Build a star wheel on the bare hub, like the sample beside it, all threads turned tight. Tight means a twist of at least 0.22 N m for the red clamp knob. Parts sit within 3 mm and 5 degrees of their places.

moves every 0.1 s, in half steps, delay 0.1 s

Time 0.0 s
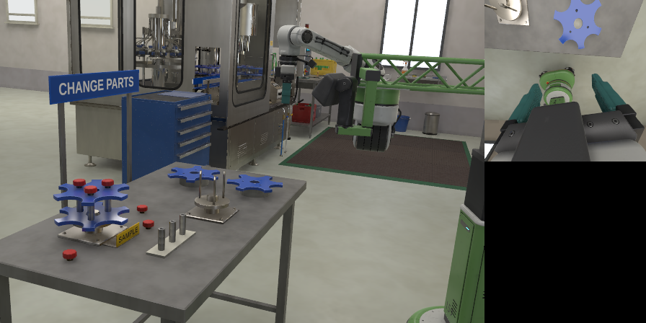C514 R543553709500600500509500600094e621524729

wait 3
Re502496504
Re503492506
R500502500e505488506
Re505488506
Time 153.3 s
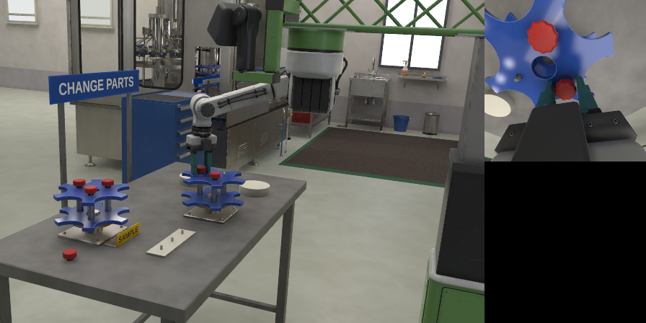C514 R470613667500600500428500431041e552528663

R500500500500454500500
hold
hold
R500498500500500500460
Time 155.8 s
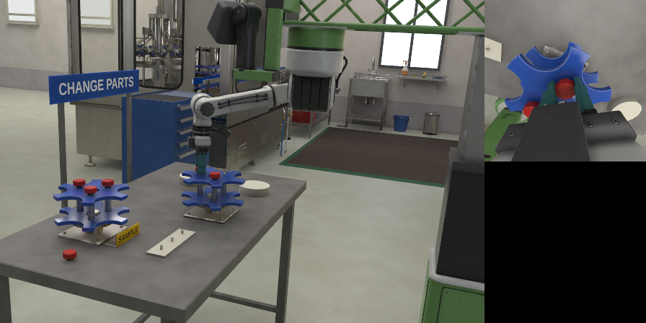C514 R470613667500600500497500600033e555538662

R502500500500612500500e504518498
R502500500500610500500
R502500498500610500500e504516498
R502500498500612500500
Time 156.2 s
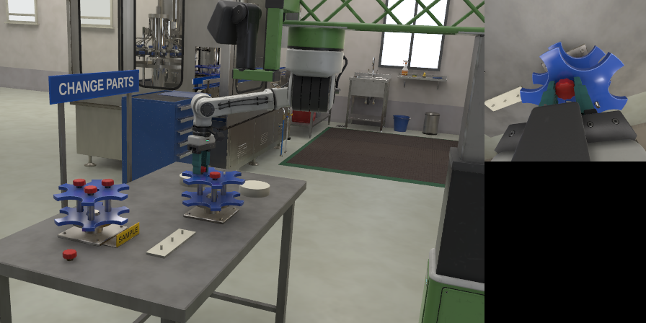C514 R470613667500600500570500571033e555542661

R502500498500612500500
R502500498500610500500e502522496
R502500498500610500500
R500500498500610500500e502520496
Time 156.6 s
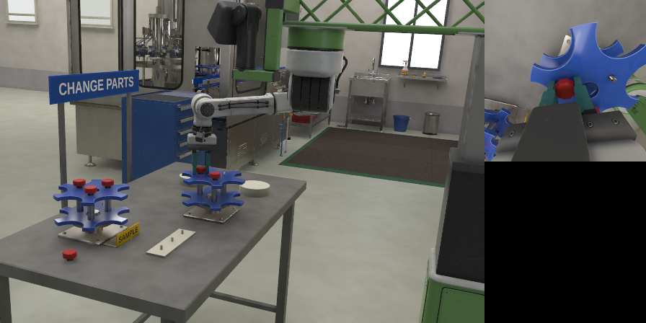C514 R470613667499600500600501499033e556547660

R500500498500612500500
R500500498500612500500
R500500498500604500500e499528492
R500500500498568500500
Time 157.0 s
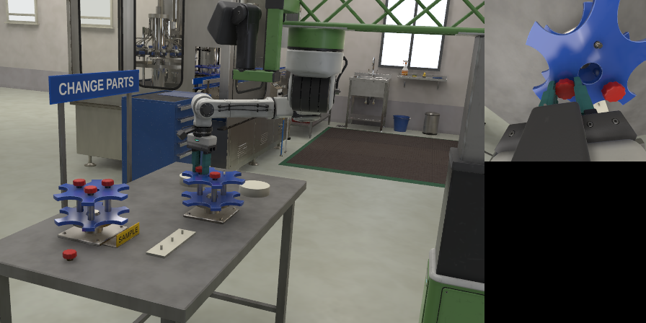C514 R470613667500600501570501428033e556552659

hold
R500500500500508500500
hold
hold
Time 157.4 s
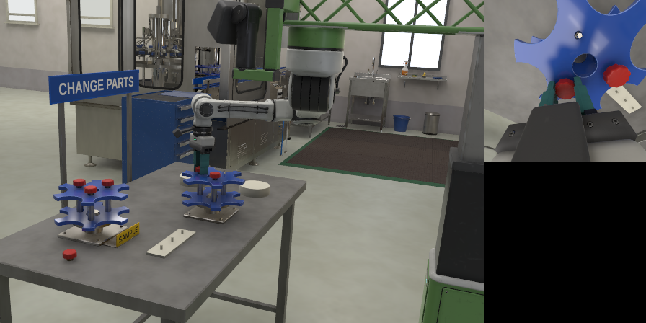C514 R470613667500600500555500416033e556553659

R500500498500504500517
hold
hold
hold
hold
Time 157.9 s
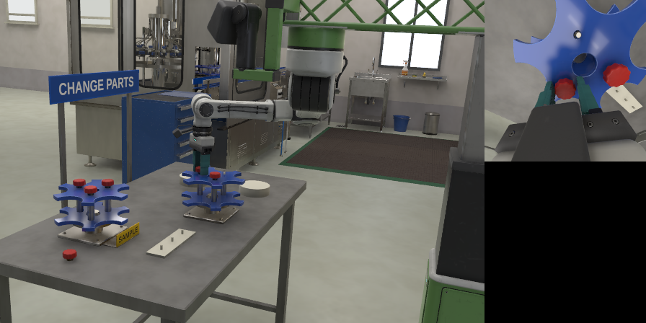C514 R470614667500600500554500416050e556553659

hold
R500486500
R500464500
R491448487500490500500e493470509
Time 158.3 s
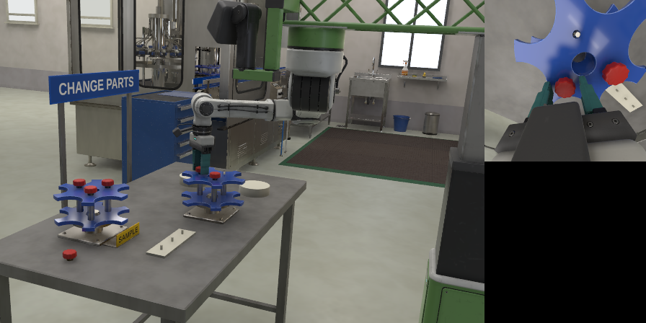C514 R470610667500600500553500415050e556552659

R472442460500470500500e477460512
R454446436500454500500
R447454425500450500500
R442464421500450500500
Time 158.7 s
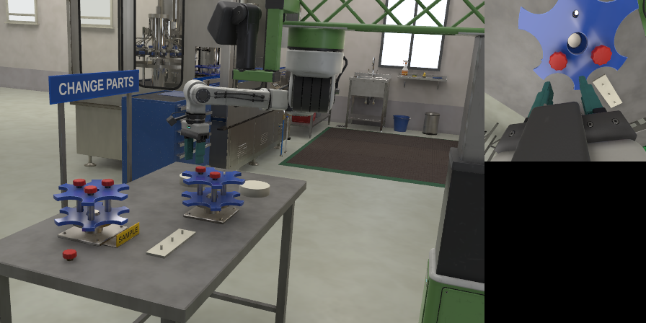C514 R462599656500600501575501433050e548545661

R440468419500450500500e428476501
R440472419500450500500e423476497
R442476417498450500500e423480493
R442480415498450500500e423486489
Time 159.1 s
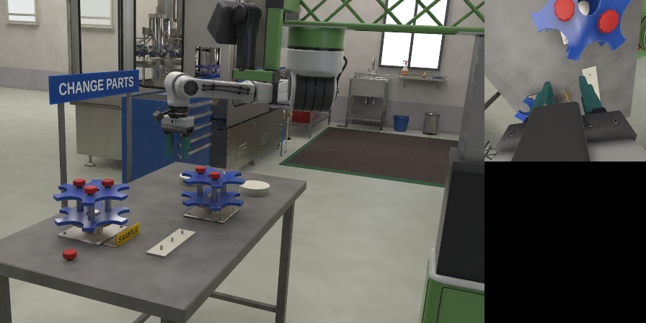C514 R451594641500600501592501460050e537541661

R440480417500450500500e416484484
R440484417500448500500e418488480
R440490415500450500500e415490474
R440492415500450500500e417490470
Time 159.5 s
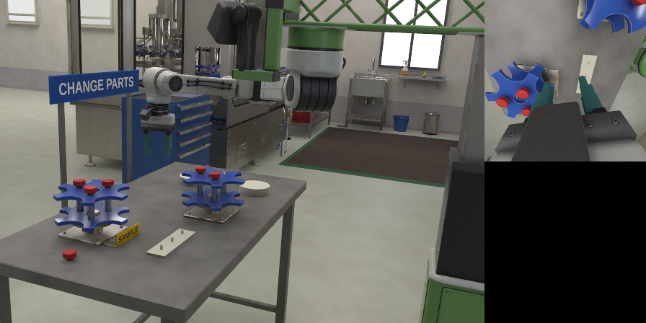C514 R437590621500600500600500501050e515538656

R440494415500450500500e416494464
R438498415498450500500e416496458
R438504415498450500500e421498455
R440508417500450502500e425502451
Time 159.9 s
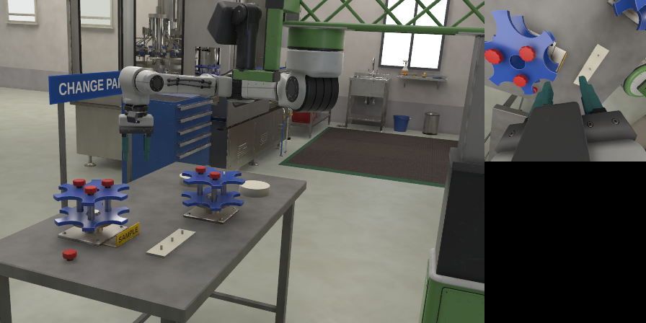C514 R426590605500600500594500533050e502537650

R442514417500450502500e425500445
R440522417500450500500
R442528419500450500500
R444534421500450502500
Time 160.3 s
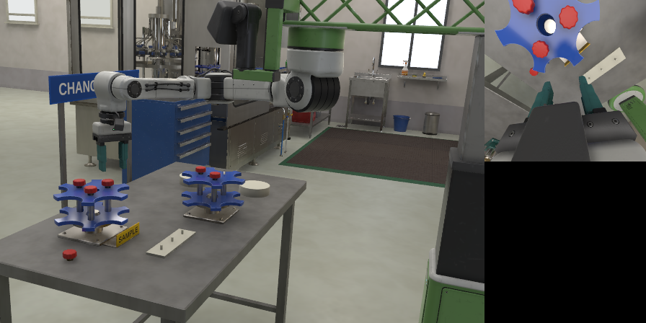C514 R412594585501600500573500568050e482538635

R445542423498450502500e444518433
R449554428498450500500e447518431
R454564434500450500500e455522432
R458574442500450502500e462530433
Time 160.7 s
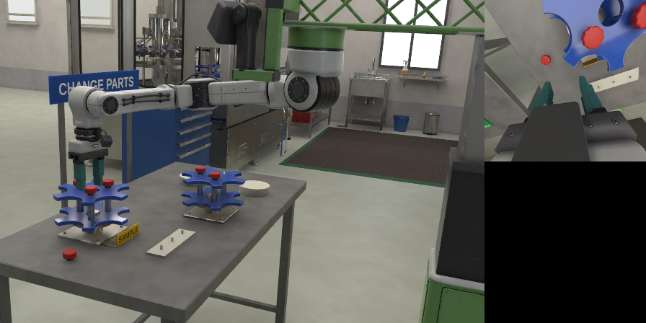C514 R401605570501600499544500590050e471542620

R463582451500450502500
R472588460500450502500
R479594470500450502500
R486590481500454502500e492542459
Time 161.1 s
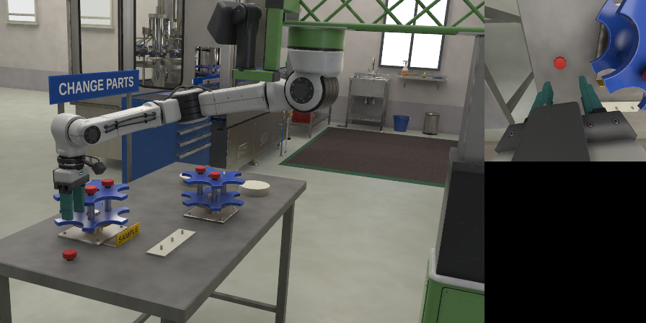C514 R395624561501600500508500600050e466550607

R491580491500460500500e497532466
R495564494500468500500e500526474
R498546496500478502500e500520484
R500528500500486502500
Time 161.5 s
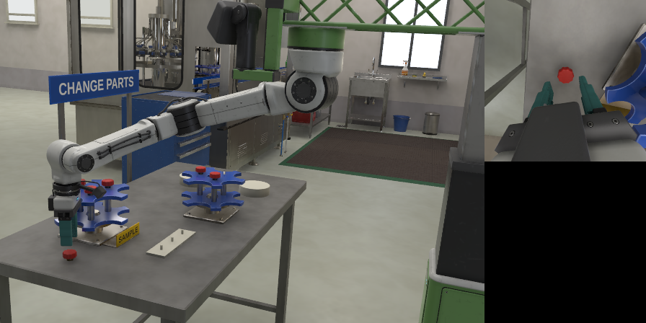C514 R393637559501600500486500599050e465555601

hold
hold
R502498500
hold
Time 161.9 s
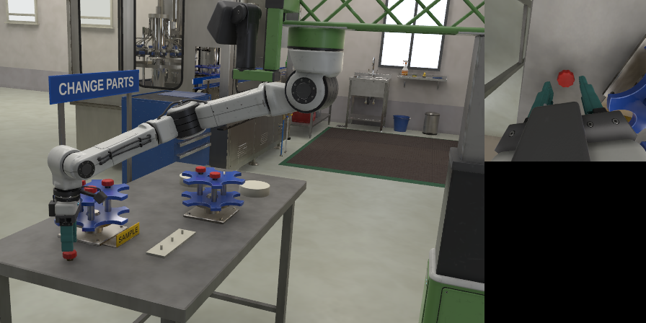C514 R393639559500600500482500598050e465557601

R500500500500502500496
R500502500500508500500
R500504500500516500500
R500504500500524500500
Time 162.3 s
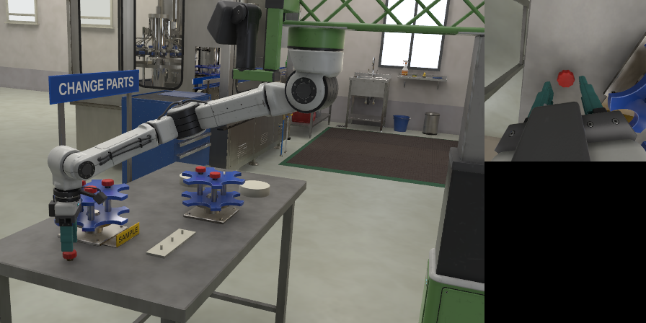C514 R393640559500600500487500599047e465557600

R498508500500526500500
R500522500500520500500
R500534500500512500500
R500536502
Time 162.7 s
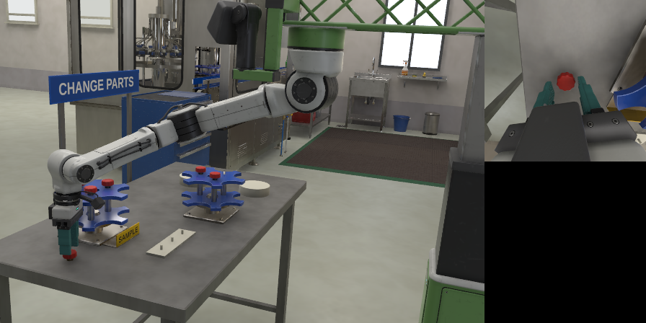C514 R393644559500600500502500600046e466561598

R500528500
R500516500
hold
hold
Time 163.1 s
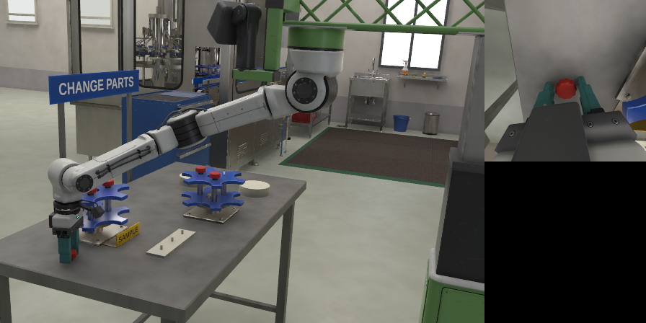C514 R393648560500600500502500600046e466563597

hold
R502498500500500500460
R502498500500500500460
R500500500500500500460
hold
R500500500500500500464
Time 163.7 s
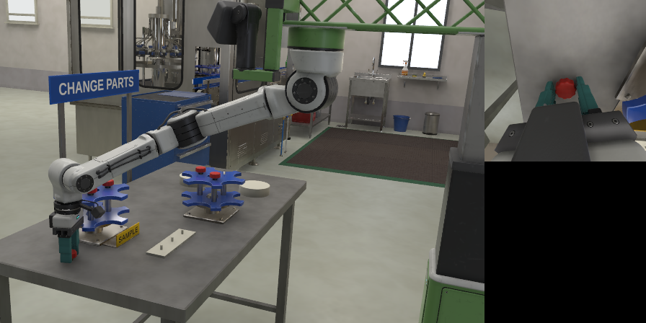C514 R393648560500600500502500600033e466563597

hold
R500496500
R500490500e496488504
R502470500500492500500
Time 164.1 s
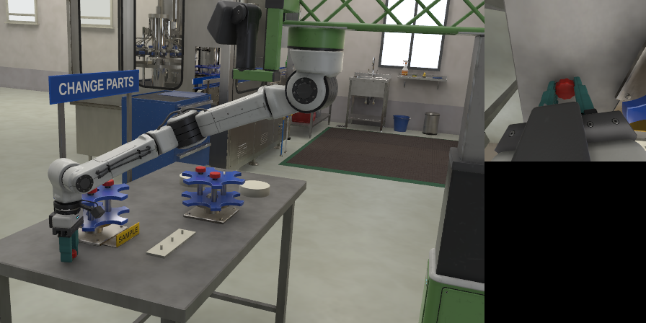C514 R393648559500600500502500600033e466563597

R502440502500476500500
R505414506498462500500
R509400509498456498500e500442546
R516396517500452498500e500434548
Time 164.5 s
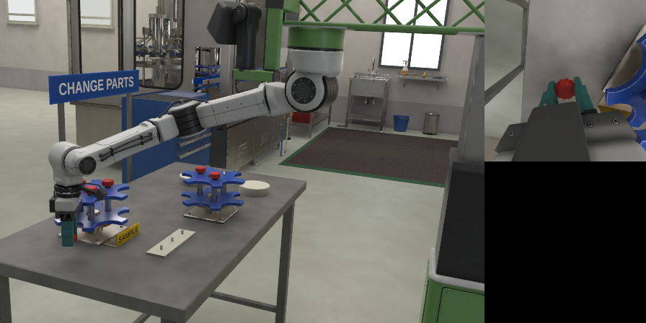C514 R394632561500600499479501598033e466553605

R520396522502450500500
R527400530500452500500
R531404535500452498500
R538410545500452498500e528446560
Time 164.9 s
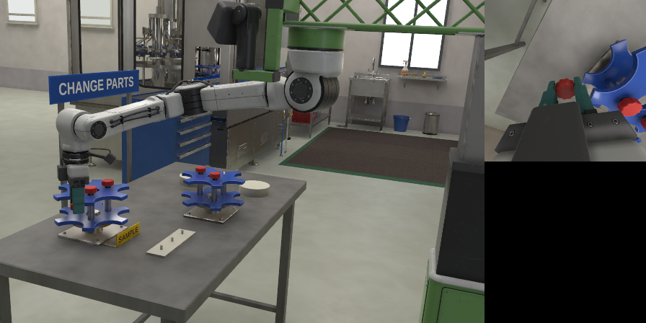C514 R399611567500600500446500584033e469541617

R545418550500450498500e536448563
R552426557500450500500e545450568
R556434563500452500500
R561442569500452498500
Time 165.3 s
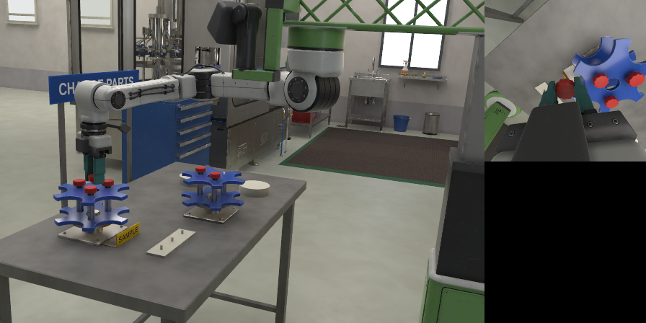C514 R409595578499600500420500560033e478531631

R563450572500452498500
R565460574500452498500e570474564
R569468576500452498500
R569472576500452500500
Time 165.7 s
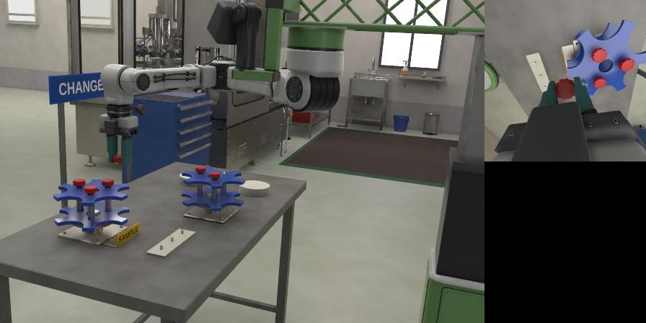C514 R423586594500600500404500528033e493526645

R570482578500450500500e587486554
R570484580500450500500
R572488580500452498500
R572492580500452498500
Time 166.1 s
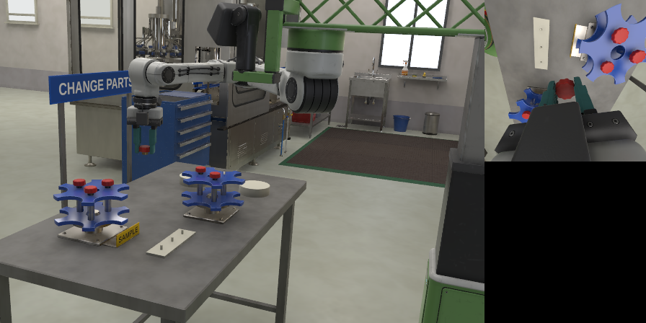C514 R438583610500600500400500493033e511524655

R572500580500452500500e593500531
R570504580500450500500e597498527
R570506580500450500500
R572510580502452500500
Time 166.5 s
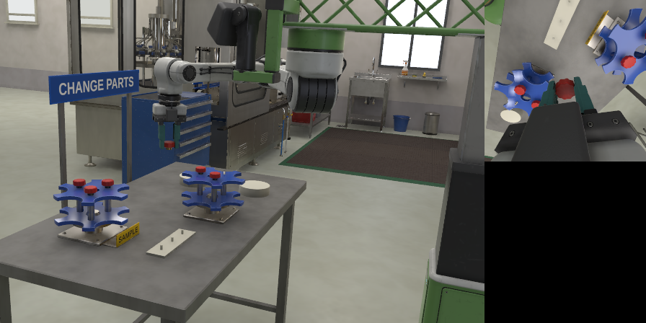C514 R451583625500600500407500462033e527524660

R572514580502452500500
R570516578500450500500e593510505
R570520578500450500500e588506500
R570522578500450500500
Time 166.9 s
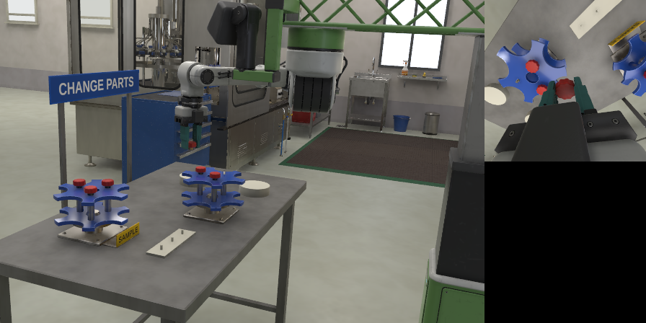C514 R466586642500600500426500433033e547527663

R570526578500452500500
R567526576500452500500
R567532574502452500500e565508488
R561534569502454500500
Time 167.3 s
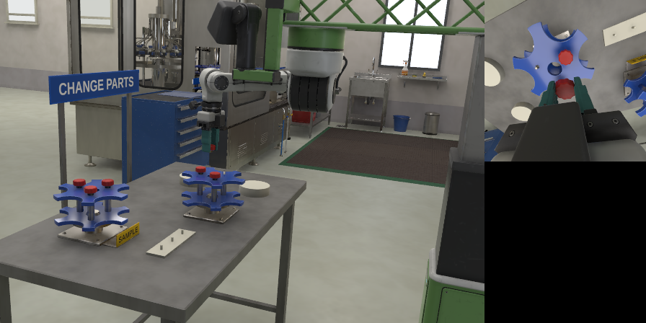C514 R482593660500600500458500409033e568530661

R552532557500460500500
R538530543500468500500
R525530528502478500500
R513520515502486500500
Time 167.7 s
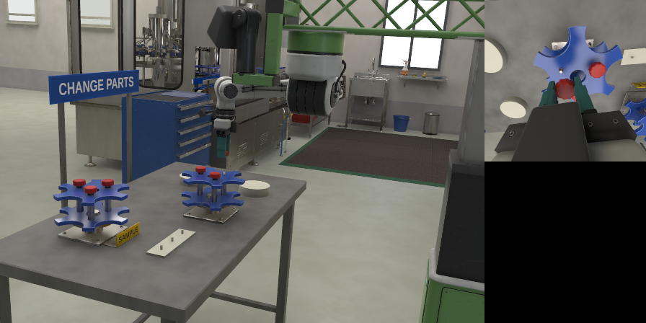C514 R490600670500600500480500402033e575534658

hold
hold
hold
R500500500
R500504500
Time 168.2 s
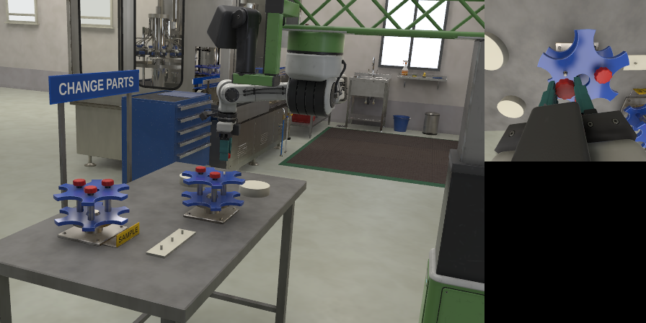C514 R491601671500600501483501401033e576534658

R500522500
R500540500
R500544500
R500536500
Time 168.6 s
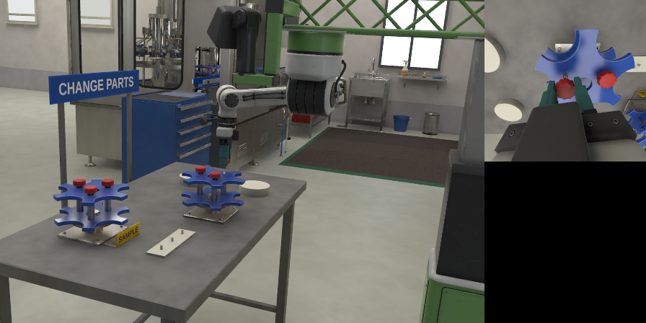C514 R491608671500600501483500401033e576539658

R500528498
R500522500500508500500
R500512500500546500500
R500504500500588500500
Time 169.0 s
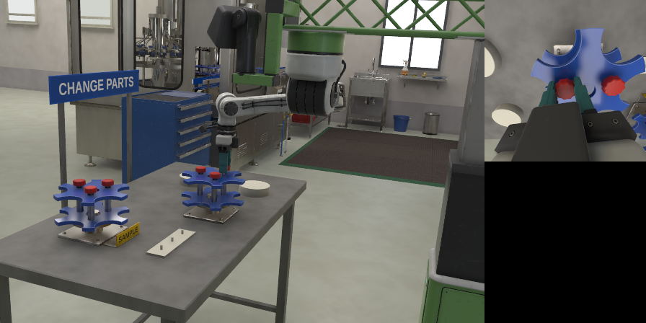C514 R491612671500600500470500405033e575542658

R500502500500612500500e504522496
R500502500500616500500
R500502500500616500500
R500502500500618500500e501528494
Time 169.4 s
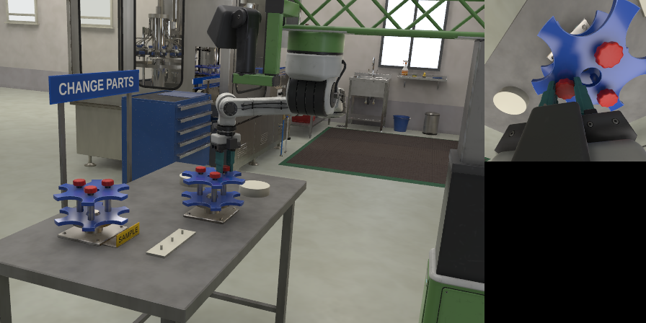C514 R491612671500600500410500456033e575547657

R500502500500618500500
R500502500500618500500
R502502500500618500500e501530492
R502502500500616500500
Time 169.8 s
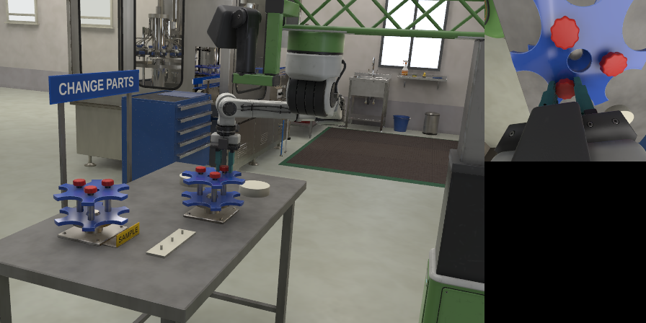C514 R491612671500600500407500537033e575553655

R502502500500616500500
R502502500500618500500e497532490
R502502500500618500500
R502502500500618500500
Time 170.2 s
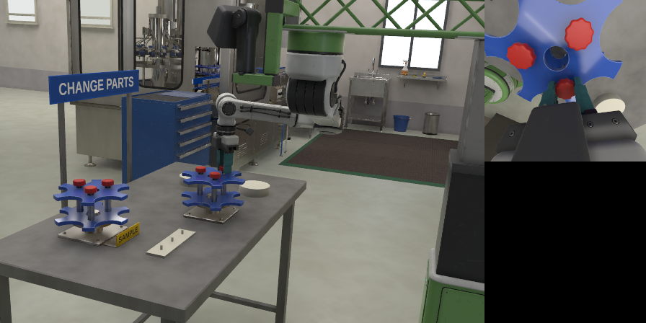C514 R491612671500600500465500594033e575560654

R502502500500618500500e497528490
R502502500500616500500e502502500
R502502500500616500500e502504498
R502502500500618500500e504504498
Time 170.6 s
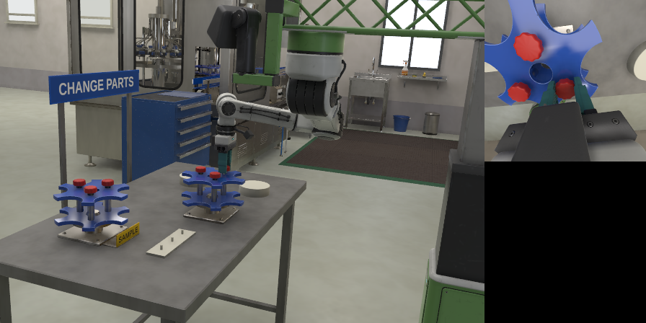C514 R491612671500600500546500589033e574563653

R502502500500618500500e504500500
R502502498500616500500
R502502498500616500500e502498500
R502502498500618500500e502498500
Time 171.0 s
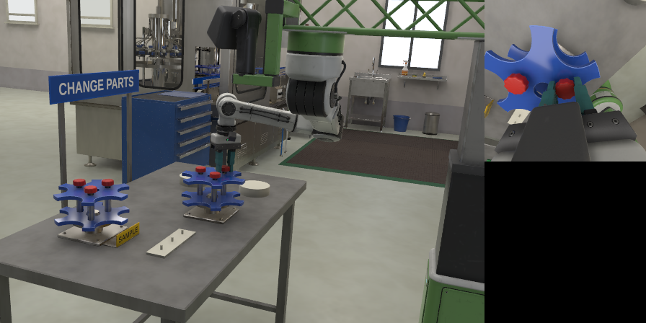C514 R491612671500600500597500525033e574564652

R502504498500618500500e500508496
R502504498500618500500e502504498
R500504498500616500500e500508496
R500504498500608500500
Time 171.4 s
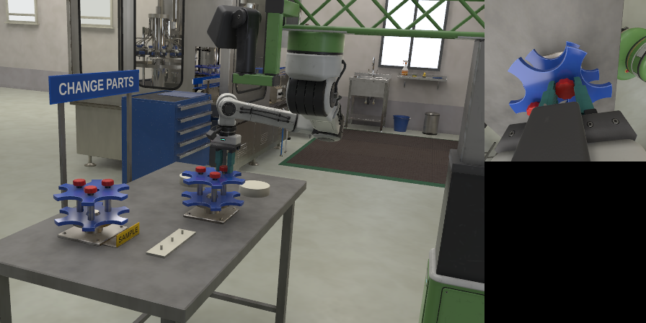C514 R491612671500600500583500444033e574564652

R500502498500570500500
R500502498500530500500
hold
hold
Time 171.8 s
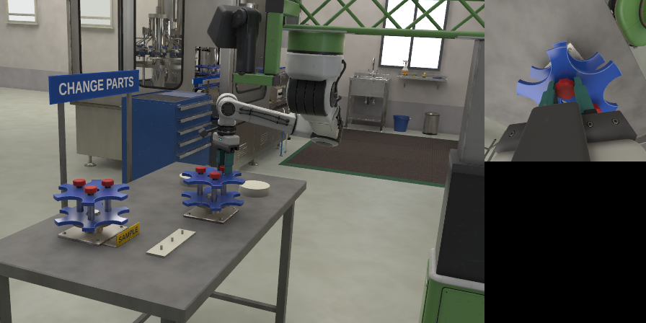C514 R491612671500600500562500421033e573567651

R500502498500500500510
R500502498500500500508
hold
hold
hold
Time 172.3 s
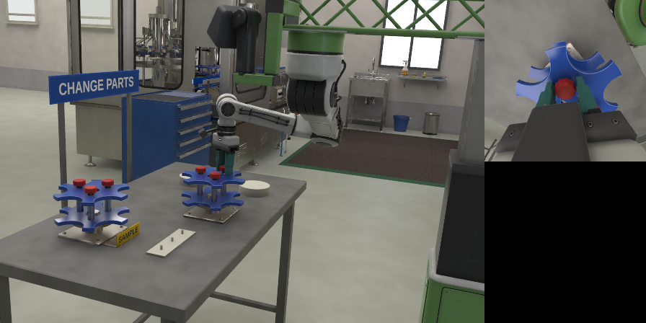C514 R491613670500600500562500421043e573568651

hold
R502500502500492500500e504490504
R500500500500452500500e507480507
R500500500500412500500
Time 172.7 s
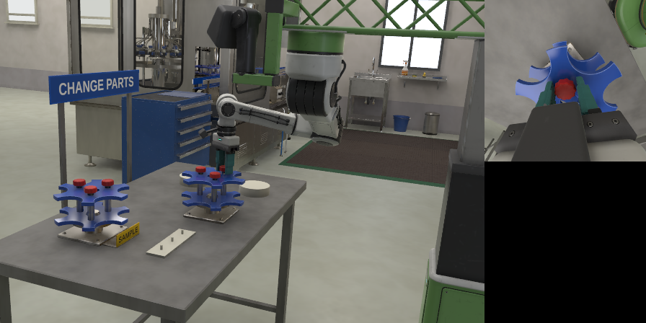C514 R491613671500600500572500430041e574566651

R500498500500390500500e507462513
R500498500500386500500
R502498500500384500500
R500500500500384500500e505466510
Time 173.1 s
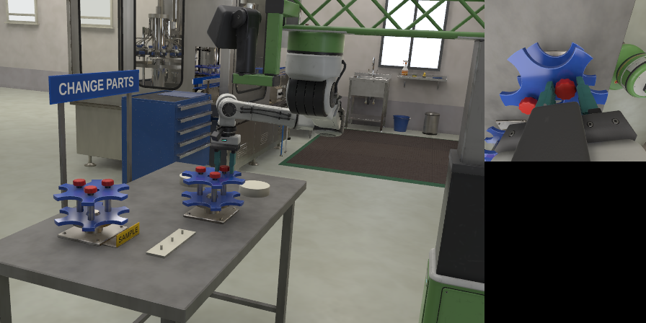C514 R491613671500600500600500493041e575560653

R500500500500384500500
R500498500500384500500
R500498498498384500500e501470508
R500498500500384500500
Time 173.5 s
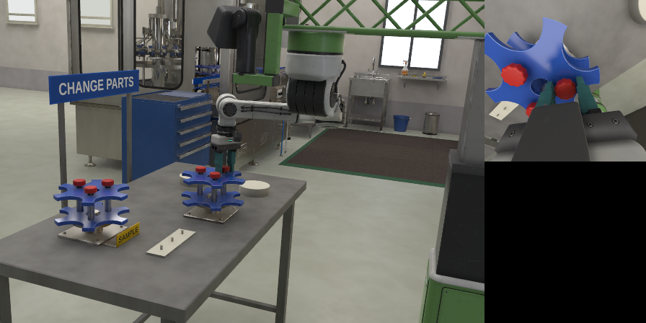C514 R491613670500600500564500577041e576552656

R500500500500384500500e499468508
R500500498500384500500
R500498500500384500500
R502498500500384500500e497470506
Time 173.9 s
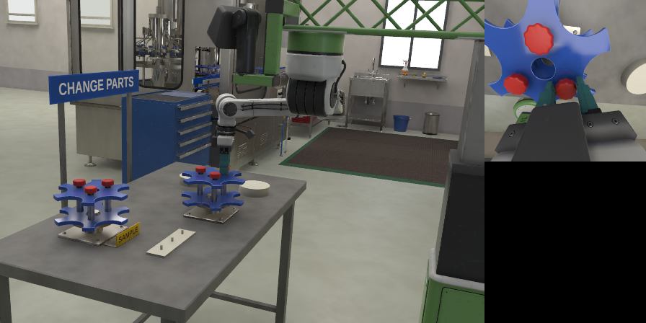C514 R491613671500600500485500599041e575546657

R500500500500386500500
R500498500500386500500
R500500500500384500500e496474504
R500498500500384500500
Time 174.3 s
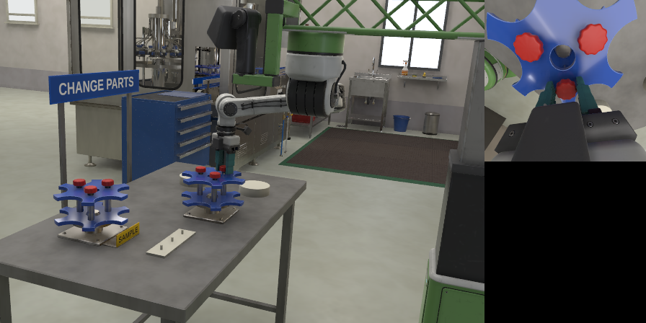C514 R491613671500600500417500555041e575541658

R502498500500384500500
R502500500500384500500
R500500500500384500500e498480502
R498500500500384500500
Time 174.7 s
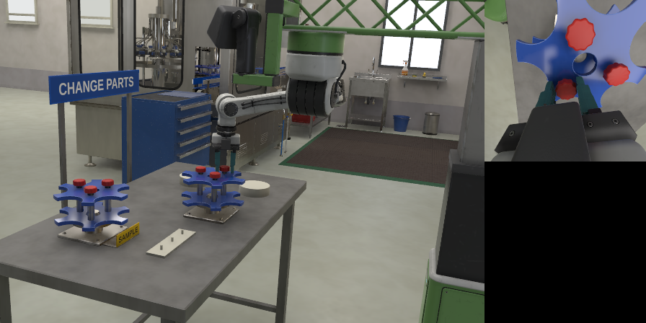C514 R491613671501600500403501475041e574537659

R500498500500384500500
R502498500500392500500e496478502
R500498500500432500500
R500498500500474500500
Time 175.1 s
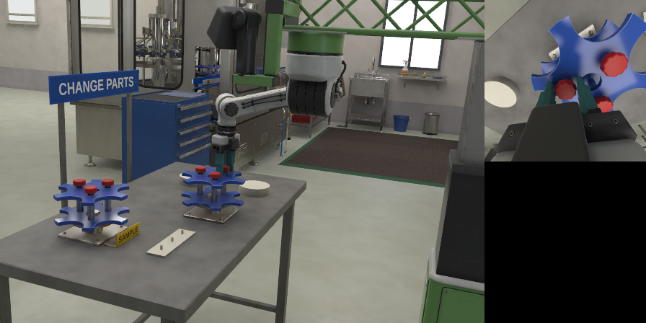C514 R491613671501600501443501418041e573532659

hold
R500500500
hold
R500500500500500500460
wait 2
